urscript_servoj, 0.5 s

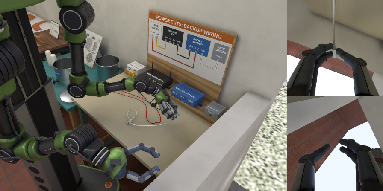R joints 1 -19 141 -16 -57 -52, 532 -202 323, 93 35 -8, -26 81 53, 22, tips 0 -20 146, 12 19 147, -12 19 147. L joints 9 -15 121 2 -47 -97, 550 196 166, 70 -56 -44, 49 83 -28, 4, tips 0 9 145, 12 -13 146, -12 -10 148. Torso joints 695. Base. Camera 593 -575 865, -20 77 -61, 96 27 2
servoj([0.0146, -0.3349, 2.4592, -0.2848, -0.9923, -0.9107]) # right
rq_move(210) # right
set_thumb([0.000, -0.020, 0.146]) # right
set_index([0.012, 0.019, 0.147]) # right
set_middle([-0.012, 0.019, 0.147]) # right
servoj([0.1513, -0.2562, 2.1114, 0.0375, -0.8257, -1.6897]) # left
rq_move(248) # left
set_thumb([0.000, 0.009, 0.145]) # left
set_index([0.012, -0.013, 0.146]) # left
set_middle([-0.012, -0.010, 0.148]) # left
set_torso([0.695])
set_base([0.000, 0.000, 0.0000])

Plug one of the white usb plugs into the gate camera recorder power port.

servoj([0.0149, -0.3358, 2.4597, -0.2843, -0.9912, -0.9109]) # right
set_thumb([0.000, -0.021, 0.146]) # right
set_index([0.012, 0.018, 0.146]) # right
set_middle([-0.012, 0.018, 0.147]) # right
servoj([0.2984, -0.0462, 1.7162, 0.4627, -0.7958, -1.4423]) # left
rq_move(255) # left
set_thumb([0.000, -0.001, 0.140]) # left
set_index([0.012, -0.007, 0.144]) # left
set_middle([-0.012, 0.001, 0.143]) # left
set_base([0.000, 0.000, -0.0003])
